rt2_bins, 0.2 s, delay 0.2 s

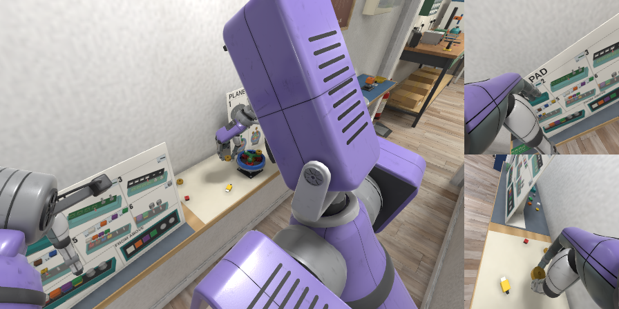R 472 -209 1021, 0 0 -100, 57 82 0, 11, tips 15 28 124, 16 63 126, 7 45 63, -11 42 56. L 391 308 1173, 0 0 -100, -100 0 0, 96, tips 15 12 123, 21 -106 124, 4 -106 125, -13 -107 122. Base. Camera 33 302 1544, 50 -62 -61, -76 -65 3

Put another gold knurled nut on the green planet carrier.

0 122 108 128 129 128 186 255 128 128 128 128 128 128 128 128 128 128 128 128 128 128 128 128 128 128 0 128 128 128 128 128 128 128 128 128 128 128 128 128 128 128
